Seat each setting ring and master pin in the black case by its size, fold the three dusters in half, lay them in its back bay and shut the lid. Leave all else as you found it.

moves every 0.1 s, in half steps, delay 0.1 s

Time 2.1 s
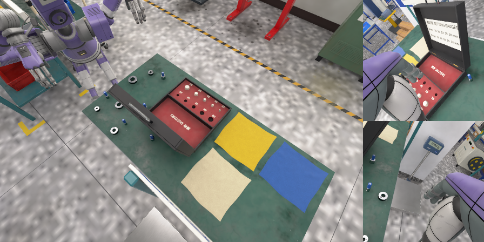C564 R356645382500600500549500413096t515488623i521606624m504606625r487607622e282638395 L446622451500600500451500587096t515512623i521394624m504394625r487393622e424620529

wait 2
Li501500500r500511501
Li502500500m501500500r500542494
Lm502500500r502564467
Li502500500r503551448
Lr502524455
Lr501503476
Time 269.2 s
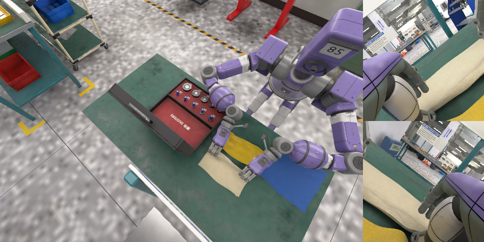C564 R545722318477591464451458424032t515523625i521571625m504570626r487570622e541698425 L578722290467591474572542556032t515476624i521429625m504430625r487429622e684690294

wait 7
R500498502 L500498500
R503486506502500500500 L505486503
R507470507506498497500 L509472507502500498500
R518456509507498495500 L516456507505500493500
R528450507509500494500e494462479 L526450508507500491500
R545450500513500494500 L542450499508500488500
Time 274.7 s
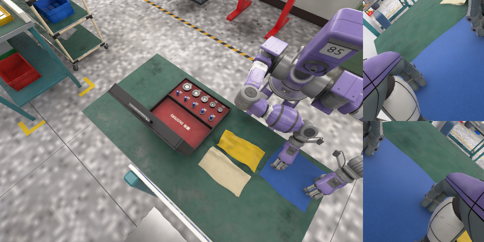C564 R627724305500600500445501417064t515507625i521586625m504586626r487587622e577670366 L657724275501600500581499559064t515493624i521414626m504414625r487413622e746674318

R500506500 L500506500
R500508500 L500506500
R500508500 L500508500
R500508500 L500508500
hold
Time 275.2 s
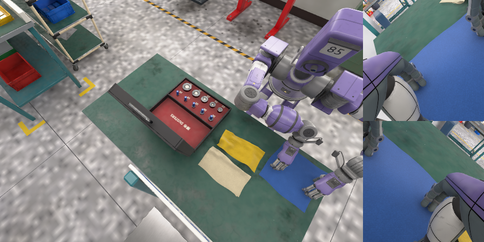C564 R627725305500600500445500417064t515507625i521586625m504586625r487587622e577671366 L657725275500600500581500559064t515493624i521414626m504414625r487413622e746674318

L500508500
hold
Li501498500
hold
Lm501499501
Rt500502500i500497500m500497500r500497500 Lt500496501i500502500m500502501r500503500
Rt500505500i500495500m500495500r500495500 Lt500494500i500505500m500505500r500505500
Ri500495500
Ri500495500r500495500 Lt500496500i500505500m500505500r500505500
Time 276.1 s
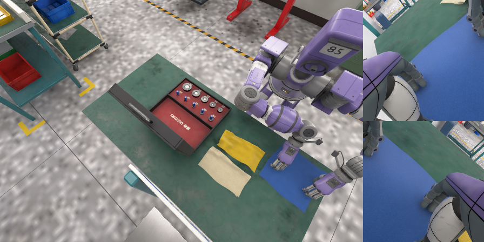C564 R627725305500600500445500417062t515507625i521582625m504586625r487583622e577671366 L657725275500600500581501559061t515492624i521417625m504415625r487417622e746674318

Ri500495500m500500501r500495500 L502508502t500495500i500505500r500505500
Rt500505500i500495500r500495500 Lt500495500m500505500r500505500
Ri500495500r500495500 Li500505500r500505500
Rt500505500i500495500r500495500 Lt500495500i500505500r500505500
Ri500495500r500495500 Lt500495500m500505500r500505500
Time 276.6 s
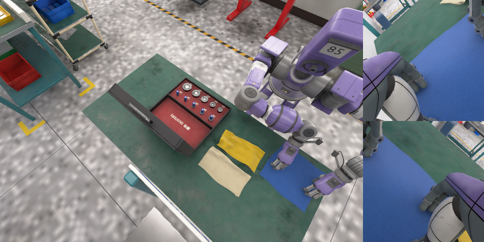C564 R627725305500600500445500417056t515510625i521576625m504586625r487576622e577671366 L657725275500600500581501559055t515488624i521419626m504417625r487424622e746674318

Rt500505500i500495500r500494500 Li500505500r500505500
Ri500495500r500495500 Lt500495500m501505500r500505500
Rt500505500i500495500r500495500 Li500505500r500505500
Rt500505500i500495500r500494500 Lt500495500m500505500r500505500
Rt500505500i500495500r500494500 Li500505500m500505500r500505500
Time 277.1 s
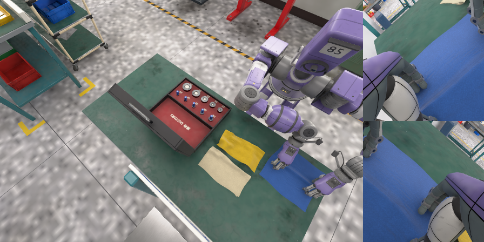C564 R627725305500600500445500417050t515512625i521568625m504586625r487568622e577671366 L657725275500600500581501559050t515485625i521420626m504419625r487432622e746674318

Rt501506500i500495500r500494500 Lt500495500m500505500r500505500
Ri500494500r500494500 Lt501495500i500506500m500505500r500505500
Rt500506500i500494500r500494500 Lt501495500m500506500r500505500
R500506502t500507500r500494500 L504508501t501494500i500507500m500501500r500505500
Rt500507500i500498499m500501500r500494500 Lt500494499i500507499r500505500
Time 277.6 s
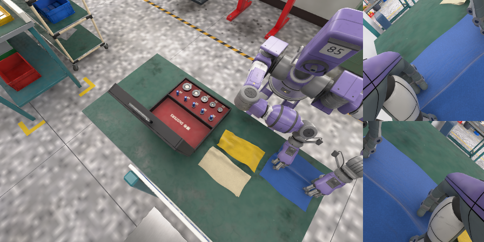C564 R627725304500600500445500417043t515517625i521565626m504585626r487558622e577671366 L656725275499600500581501559044t515481625i521423626m504421626r487440622e746674318

R502508502t500507500r500494500 Lt500494499i500508499r500505500
Rt500507500r500494500 Lt500494499i500504499r500505500
Rt500507499r500494500 Lt500496500r500506500
Rt500508500r500495499 Lr500506500
R500506500t501504499r500499500 L502508500t500497501i500501500r500506500
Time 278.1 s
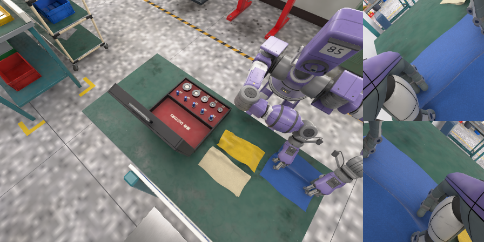C564 R627725305500600500445500417037t514524625i521563625m504587626r487549622e577671366 L657725275499600500581501559036t515474624i521425626m504420626r487448622e746674318

Rt501508498i500497499m500498499r500521500 Lt500496500m500501500
Rt501512497i500494499m500496500r500521500 Lt500495500
Rt501513497i500493498m500495499 Lt500494500
R500506500t501509498
Rr500501500 Lt500495499i500503500m500502500r500486501
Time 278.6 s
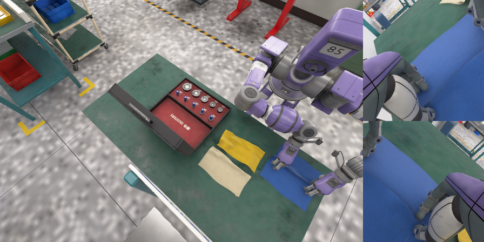C564 R627725305500600500445500417018t516538622i521556624m504586625r487568622e577671366 L657725275500600500581500559035t515472625i521425626m504420626r487453622e746674318

R500506500m500496500 Lt500491497i500507499m500504499r500478500
Rr500499500 L502506500500500500500t501486496i500509498m500505499
R500508502 L502506500i500509498
Rt500501500i500499500
L502506500m500502500
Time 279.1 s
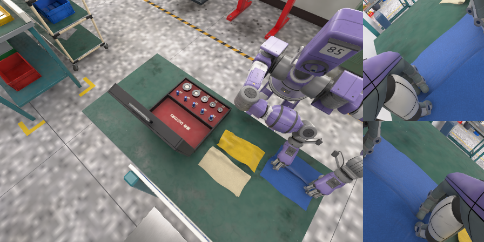C564 R627725304500600499445499417017t516539622i521556623m504585624r487568622e577671366 L657725275500600500581500559016t516460622i521432624m504424625r487431622e746674318

R500506502 Lr500501500
Rt500501500m500496501 L502508502t500499500i500501500
Ri500499500r500499500
R502508502
Rt500502499 Lm500503500
Ri500499500m500495500 Lt500499499i500501500
R500506502
Lt500499500
hold
R503508504
Lr500501500
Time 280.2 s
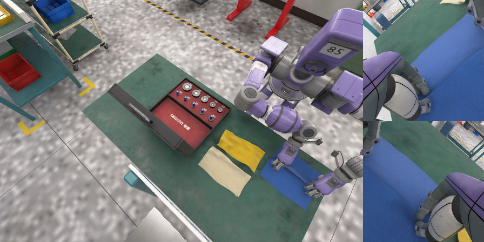C564 R627725304500600499445499417015t516540622i521555624m504584625r487567622e577671366 L657725275499600499581501559012t516457621i521435624m504425624r487432622e746674318

Lm500503500
hold
Li500501500
hold
R502506502
hold
hold
R501508504
hold
hold
R503506504
hold
R502508502
hold
Li500502500
hold
R503506504 Lt500499500m500504500
Lr500501500
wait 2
Rt500506499i499496499m500494500 L504508501t500495498i499504499m500505500
Rt500507498 Lt500494498i499505499
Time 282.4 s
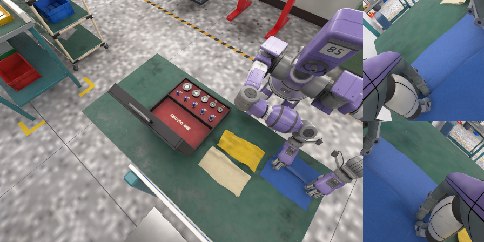C564 R627725304500600499445499417015t516540621i521555624m504584625r487567622e577671366 L656725275499600499581501559010t517456621i521436624m504425625r487434622e746674318

Ri499495499r500499500 Lt500494498
R500506502t501507497i500494498m501493499 L504506501i500503499m500506499r500501500
Lm500507499
Rr500499500 Li500503499
Rt501508497 Lt500497499r500501500
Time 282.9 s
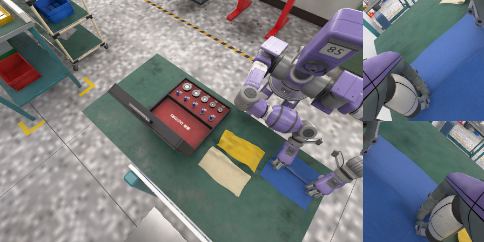C564 R627725304500600500445500417011t516541622i521555624m504580624r487566622e577671366 L657725275500600499581501559002t517451620i520439623m504429624r487434622e746674318

Ri500493497m500497500r500499500
Rr500499500 L502506500i500504500m500504500r500501500
Lr500501500
R502506502i499493498 Lt500497499i500504499r500501500
Lm500504499r500502500
Lt500496498i500504498
Rt501509497r500499500 Li500504499
Lt500497499
Ri499492497m500498500
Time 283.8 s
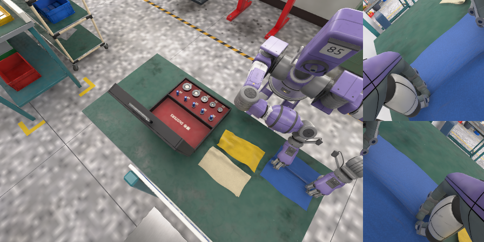C564 R627725304500600500445500417010t516541622i521555624m504577624r487564622e577671366 L657725275500600500581501559000t516449619i521441624m504431624r487437622e746674318

hold
Rm500498500r500499500 Lm500502500
Rt501509497 Lt501496498r500501500
R500504502i500491497 L502504502i500505498
R500498502t501510497 L502498502
R500492502 L502492500t501497499
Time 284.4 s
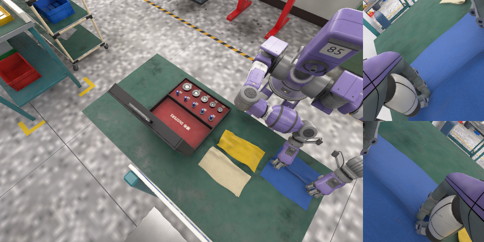C564 R627725305500600500445500417008t516542622i521555625m504574624r487562622e577671366 L657725275500600500581500559000t516448619i521440624m504435624r487438622e746674318

R500488502i500490497m500499500r500499500 L500486500
R500484500t501510496 L500484500
R500482500i499489496m500499500r500498500 L498482500
R500486500t501511496m500499500 L500486500
hold
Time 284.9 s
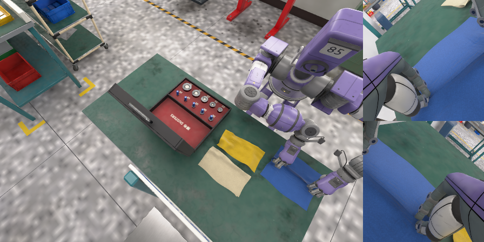C564 R627721305500600500445500417007t516542622i521555625m504573624r487561622e577670367 L657721275500600500581500559000t515449620i521440624m504435624r487438622e746674318

L500498500t500508505i500500502m500502502r500505500
Ri499489496m500499500
Lt500507504i500502501m500503501r500506500
Rr500499500 Li500506500m500505500r500506500
Rt501510496i499490496r500500501 L500500500t500510500i500500499m500502500r500496500
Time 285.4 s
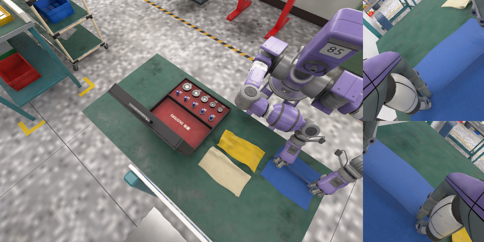C564 R627721305500600500445501417006t515542623i521555626m505572624r487560621e577669367 L657721275500600500581500559002t515456625i521441626m504438625r487444622e746674318

R500498500t500497500i500502500m500504501r500508501 L500498500t500516500i500492500m500495500r500489500
R500496500t500477502i500521501m500511501r500515501 Lt500520500i500485500m500488500r500482500
R500496498t500466502i500529500m500514501r500520500 L500496498t500520500i500482500m500485500r500482500
R499494496498500500500 L498494498t500519500i500482500m500483500r501488500
R500494498i500514499r500512499 L498492498498500502500t500516500i500484500m500484500r500484500
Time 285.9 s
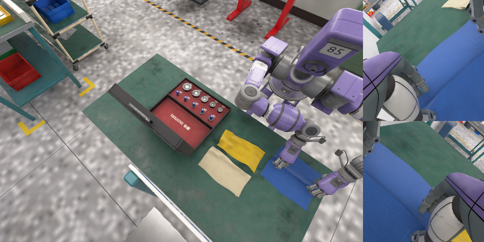C564 R627720305500600500445500417048t515518625i521577626m504584625r487577623e577669367 L657720275500600500581500559038t515479625i521427625m504427625r487426622e746674318

R500494498r500507499 L498492498i500490500
R499494496t500498500r500505499 L500494498m500495500
R497496496498500502500 L499498496
R498502498 L500502498
R500506498 L498506500
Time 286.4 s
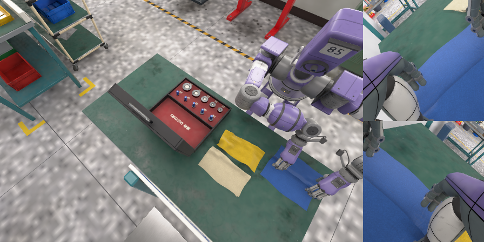C564 R627719304499600499445499417064t515507625i521586626m504586625r487587621e577668367 L656719274499600499581501559063t515492625i521414625m504414625r487413622e746674318

R500508500 L498510500
R500508500 L500510500
R500508500 L500508500
R500508498 L500506500498500502500
R500508500 L500508500
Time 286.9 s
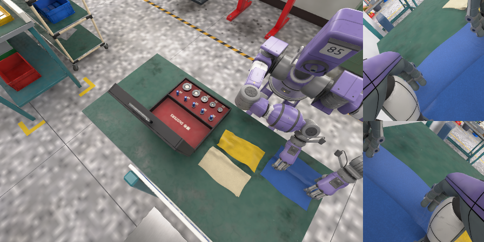C564 R627721304499600499445499417064t515507625i521586626m504586625r487587621e577669366 L656721274499600499581501559064t515492625i521414625m504414625r487413622e745674318

R500508500 L500508500500500500500
R500508500 L500508498
R500508500 L500508498
R500508500 L500508500
R500506500
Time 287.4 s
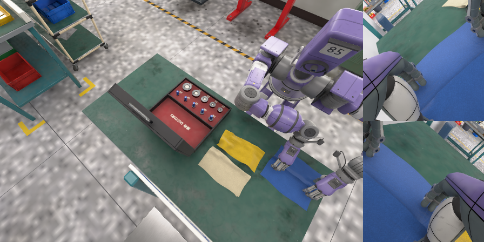C564 R627723304499600499445499417064t515507625i521586626m504586625r487587621e577671366 L656723274499600499581502559064t515492625i521414625m504414625r487413622e746674318

R500504500 L500504500
R500502500
R500502500 L500502500
hold
hold
hold
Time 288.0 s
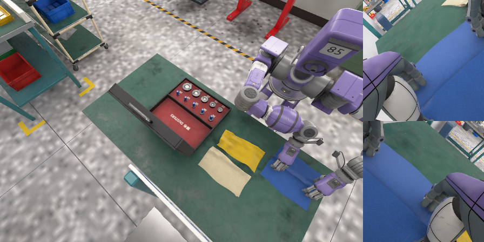C564 R627724304499600499445499417064t515507625i521586626m504586625r487587621e577671366 L656724274499600499581502559064t515492625i521414625m504414625r487413622e746674318

R500502500 L500502500
R500504500 L500504500
R500506500 L500506500
R500506500 L500506500
R500506500 L500508500
R500506500 L500508500
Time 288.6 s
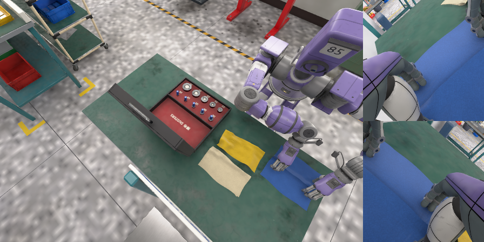C564 R627725304499600499445499417064t515507625i521586626m504586625r487587621e577672366 L656725274499600499581502559064t515493625i521414625m504414625r487413622e746674318

hold
R500508498
hold
Rt501500500
Lt501500499
Rm499500500
R500506500t501501500m499499500r500499500 Lt501499500i500501500m500501500r500501500
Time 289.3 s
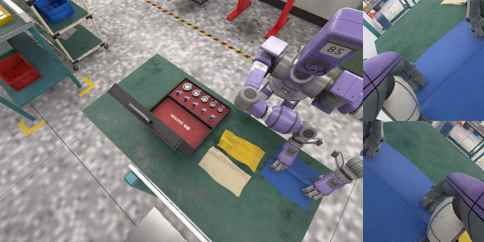C564 R627725303500600499445499417064t514507624i521586626m504586625r487587621e577672366 L656725274499600499581501559064t515493624i521414625m504414625r487413622e745674317

Rt501505500i500496500m500495500r500495500 Lt500493500i500505500m500505500r500504500
L500508500
R498506500500502500500t501505500i500496500m500495500r500495500 L500508498502500498500i500505500m500505500r500505500
Rt501505500i500495500m500495500r500495500 Lt500498501i500505500m500505500r500505500
Rt501506500m500495500r500495500 L502506500500500500500i500505500m500501500r500505500
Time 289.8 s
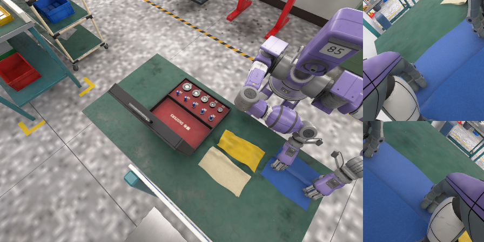C564 R627725304500600499444499417059t514508624i521581626m504583625r487581621e577672366 L656725274499600499581501559056t515489624i521419625m504417625r487419622e745674317

Ri500495500m500495500r500495500 Lt500502500i500505500m500499500r500505500
R500506500i500495500m500495500r500495500 L502508500i500505500r500505500
Ri500494500m500495500r500495500 Li500505500r500506500
Rt500506500i500494500m500495500r500495500 Li500505500r500506500
Ri500494500m500495500r500495500 Li500506500r500506500
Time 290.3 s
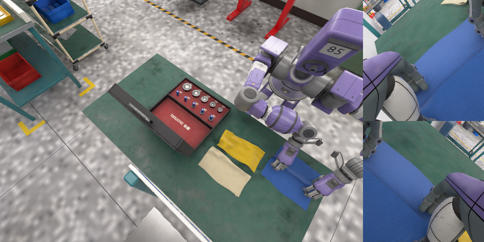C564 R627725304500600499444499417053t515509624i521574626m504580625r487573621e577672366 L656725274499600499581501559054t515489624i521424626m504416625r487426622e745674317

Rt500506500i500494500m500495500r500495500 Lr500506500
R500506500t500506500i500493499m500495499r500495500 Li500507499r500506500
Rt500506500i500492499m500494500r500495500 Lt500495500i500504499m500501500r500496500
Rt501506500i500497499m500495500r500495500 Lt500490500i499506499m500503500
Rt501507500m500496500r500495500 Lt501486499i499507499m500504500
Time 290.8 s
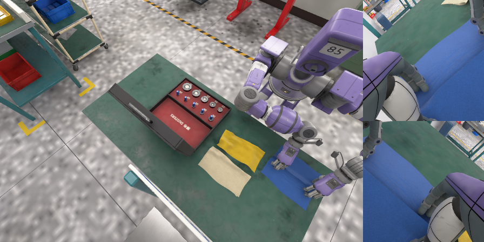C564 R627725304500600499444499417043t514512624i521568625m504573625r487566621e577672366 L656725274499600499581502559051t515489624i521428625m504416625r487431622e745674317

Rm500495500r500495500 Lm500504500r500499499
Rt501507500m500494500r500495500 Lt501487499i500506499m500504500r500502499
Rt501502500r500495500 Lt500490499i500505499m500506499r500504500
Rt501506500i500498500m500498499r500504500 Lt500491499m500506499
R500506500t501511499i500495499m500497499r500505500 Li500503500m500506500r500503500
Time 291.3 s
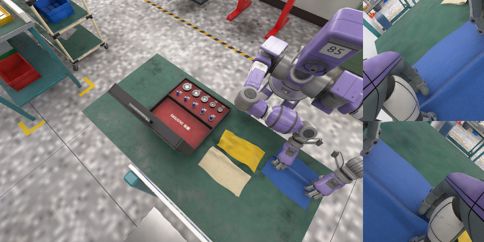C564 R627725303500600499444499417040t515514625i521569625m504571626r487559622e577672366 L656725274499600499581501559034t515478624i521437624m504422625r487431622e745674317

Rt501515498i500493499m500496498 Lt500492499i500503500m500504500r500503500
Rt501514498i500494499m500496499r500501500 L498506498t500491499i500503500m500503500r500503500
Rt501513498i500495499m500497499r500499500 Lt501492499i500503500m500504500r500503500
R500500498500500500500t500499501i500501501m500499501r500497500 L500502498t501492499i500503500m500504500r500503500
Ri500500501m500497501r500495500 Li500503500m500504500r500503500
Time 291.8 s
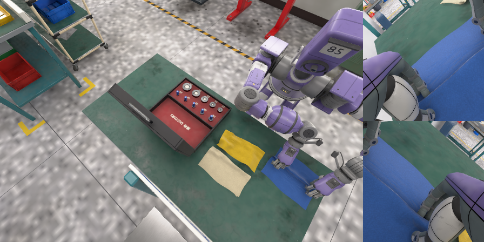C564 R627725304500600500444500417023t515525623i521561624m504566624r487563621e577672366 L656725274499600499581501559023t515472623i521441624m504426625r487434622e745674317

Rt500495501i500499501r500495500 Lt500495499i500504499m500505499r500504500
Ri500497500m500496500r500495500 Lt500496499
Ri500496500m500495500r500495500 Li500503500m500504500r500503500
Ri500496500r500495500 L500500500t500497500i500502500
Ri500496500m500495500r500495500 Li500502500m500502500r500502500
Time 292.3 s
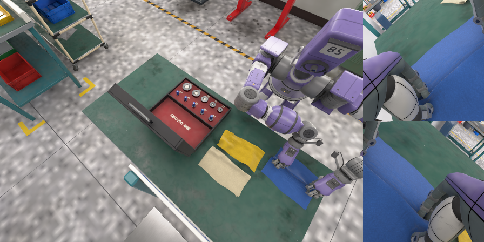C564 R627725303500600499444500417022t515523624i521559625m504560625r487555622e577672366 L656725274499600499581501559012t516465622i521445624m504431624r487439622e745674317

Ri500496500m500495500r500495500 Lt500497500i500502500m500503500r500502500
Ri500496500m500495500r500495500 Li500503500m500504500r500503500
Ri500496500m500495500r500495500 Lt500497499
Ri500495500m500495500 Lt500497499i500503499m500503499r500503500
Ri500495500m500495500 Lt500496499i500503499m500503499
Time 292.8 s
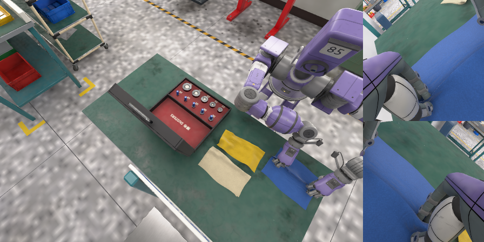C564 R627725303500600499444499417017t515522624i521553625m504554626r487548622e577672366 L656725274499600499581501559006t516463622i521448624m504435625r487443622e745674317

Ri500495499m500494499
Rt500503500m500496499 Li500503499r500501500
Rt500510499i500497499m500498499 Lt500496499i500504499r500501500
R500502500t501514498i500496499m500499499
Rt501517497i499494498m500497499 Lm500501501
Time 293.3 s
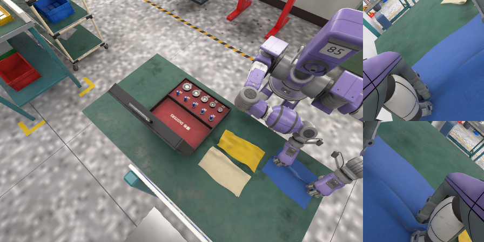C564 R627725304500600500444500417008t515525624i521548625m504549625r487546622e577672366 L656725274499600499581501559005t516462622i521448624m504437624r487445622e745674317

Rm500497499 Lr500501500
Rt501512498i499494498m500496499 Lt500495499i499504499
Li499505499m500501500r500501500
Rt501511497i500493497 Lm500502500r500501500
Rt501514496m501495498 Lt500492498i500507498r500502500
Rt502518495i499491496m501494498 Lt501488496i500509497m500504499
L500504500t501487496r500502500
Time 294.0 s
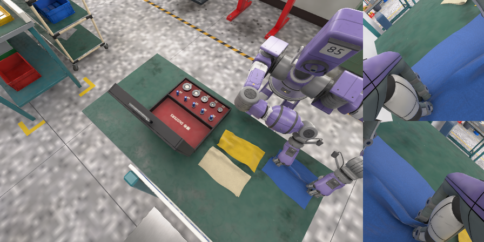C564 R627725304500600499444500417002t515530624i521546624m504547625r487547622e577672366 L656725274499600499581501559003t516463623i520449625m504439625r487447622e745674317

R500504500t501519494 Lt501486495i499510496m500503499
Ri499491496 Li499510496r500502500
Li499511496m500502500
Lt501486495
hold
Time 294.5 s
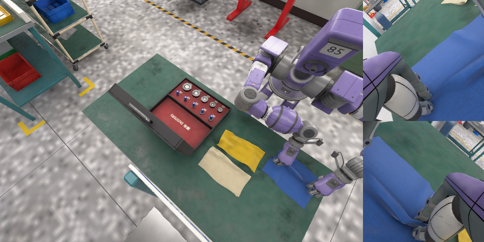C564 R627725304500600499444499417001t516531624i523546624m505547626r487547622e577672366 L656725274499600499581501559001t516462623i521449625m504444624r487450622e745674317

Lt501485495r500501500
Li498511496m500501500
Lr500501500
L500506500t501484494i499512495r500501500
Li500513495m500502499r500502500
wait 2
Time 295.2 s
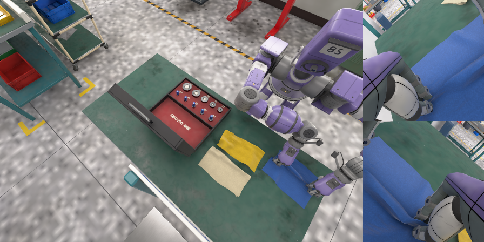C564 R627725304500600499444499417001t516531624i523547624m505547626r487547622e577672366 L656725274499600499581501559000t516462624i522450626m504445624r487451622e745674317

Lt501483494
R500502500
R500498500 L500500500
R500494500 L500496500
R500488500 L500490500
R500484500 L500482500
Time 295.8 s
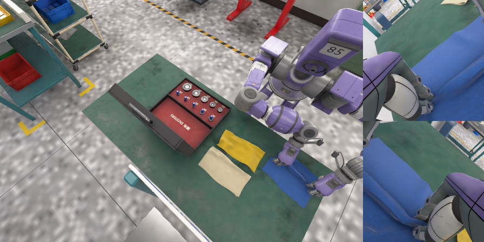C564 R627724304500600500444500417001t516531624i523547625m505547626r487547622e577672366 L656724274499600499581501559000t516462624i524450625m504445624r487452622e745674317

R500478500 L500478500
R500476500 L500476500
R500476500 L500476500
R498476500 L500476500
R500484500 L500484500m500502500
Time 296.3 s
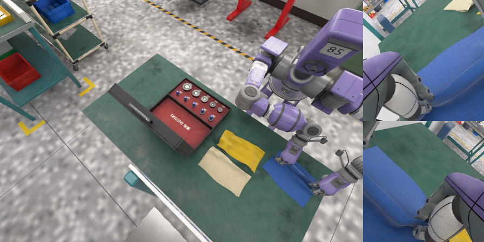C564 R627718304500600499444499417001t516531624i523547625m505547626r487547622e577669366 L656718274499600499581501559000t515461624i524451625m504445624r487452622e745674317

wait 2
Lr500501500
R498500500 Lt502484494
R498492498 L500492500
R497482496 L498484498
R495472495e500482502 L497474494
